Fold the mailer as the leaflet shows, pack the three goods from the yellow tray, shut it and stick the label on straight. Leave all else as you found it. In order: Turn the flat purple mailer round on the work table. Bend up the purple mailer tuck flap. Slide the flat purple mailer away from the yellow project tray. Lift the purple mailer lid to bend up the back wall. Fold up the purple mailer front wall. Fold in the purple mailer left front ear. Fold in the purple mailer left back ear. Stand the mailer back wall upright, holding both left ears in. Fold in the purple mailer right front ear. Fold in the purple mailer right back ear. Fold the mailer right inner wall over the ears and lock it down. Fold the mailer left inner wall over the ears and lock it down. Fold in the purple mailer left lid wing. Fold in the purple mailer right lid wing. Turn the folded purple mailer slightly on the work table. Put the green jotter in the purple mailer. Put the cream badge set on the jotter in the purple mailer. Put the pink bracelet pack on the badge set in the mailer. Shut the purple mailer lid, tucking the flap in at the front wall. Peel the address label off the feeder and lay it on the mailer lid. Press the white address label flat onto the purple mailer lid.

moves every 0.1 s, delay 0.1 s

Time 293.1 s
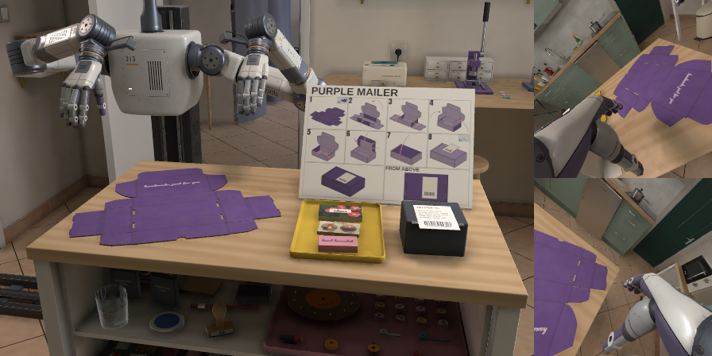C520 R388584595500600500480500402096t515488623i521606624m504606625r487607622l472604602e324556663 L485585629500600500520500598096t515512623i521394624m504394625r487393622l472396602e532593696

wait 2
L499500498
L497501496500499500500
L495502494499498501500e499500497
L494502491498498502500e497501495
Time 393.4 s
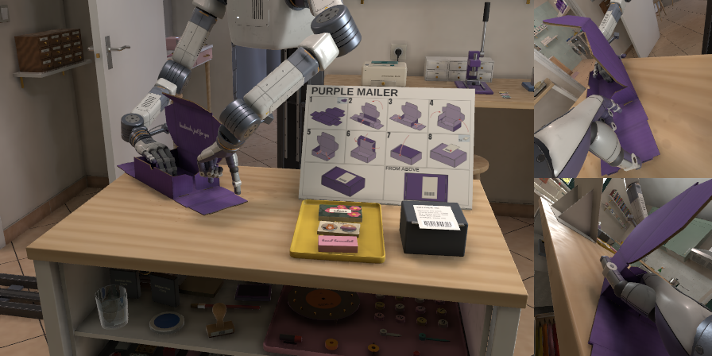C520 R424639634531585457548447430009t596574567i521595624m503601627r488592622l461626582e416585743 L469625582506600508570502429061t515505624i515401625m506457574r490459566l478461560e538534593

L497508485498490506500t500492500i500508500
L495514471495481512500t500489496i499513493
L496516465494477514500t500488491i500512491
L495514467495478514500t501487483i501512483
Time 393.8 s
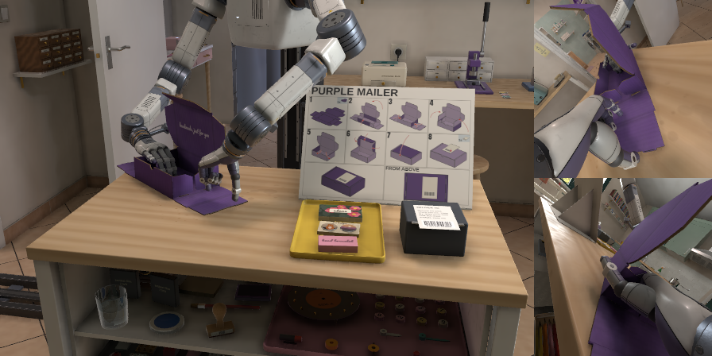C520 R424639634531585457548447430009t596574567i521595624m503601627r488592622l461626582e416585743 L467629573491600502583509445043t515493621i515415620m506457574r490459566l478461560e544538595

L497510478496486509500t501489486i501510488e514516507
L498505490498494504500t500495497i500502499e507509504
Lt500490498i501508498m500500498r500500498l501500498
Lt500499499i500500499m499500500r500500501l501500500
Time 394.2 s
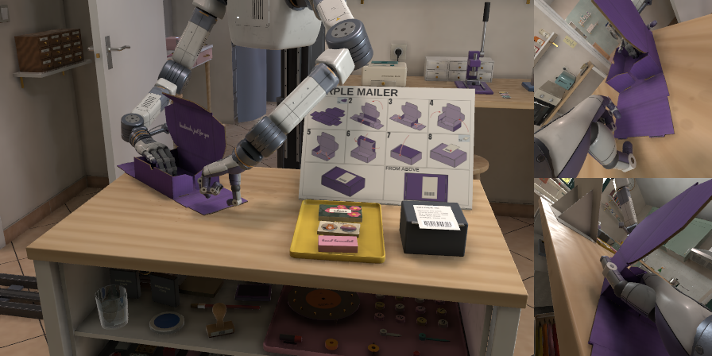C520 R424639634531585457548447430009t596574567i521595624m503601627r488592622l461626582e416585743 L467631567483599497589514456027t516482610i516423611m506457574r490459565l478461559e547542597

Lt500492497i501509495m500500498r500500499l500500499
L500502499t500502498i500498499m500500501r500500501l500500501
L498508500
L497515501t500504499e496513505
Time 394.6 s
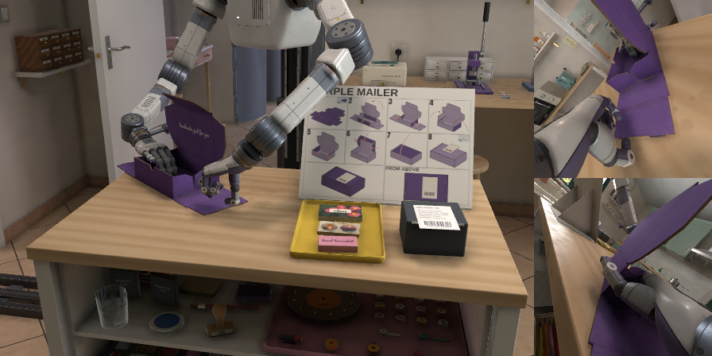C520 R424639634531585457548447430009t596574567i521595624m503601627r488592622l461626582e416585743 L467631567483598497589514456022t516479607i517427607m506457573r490459565l479461559e547542597

L497515502e496514505
L497510502
L496505503
L494503505
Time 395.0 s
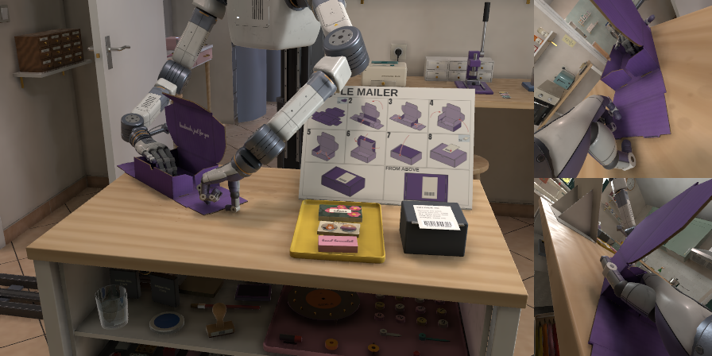C520 R424639634531585457548447430009t596574566i521595624m503601627r488592622l461626582e416585743 L466636569483598497589514456026t516482606i516425608m506457574r490459566l479461560e545546599

L494503506
L495503505
hold
L496503503
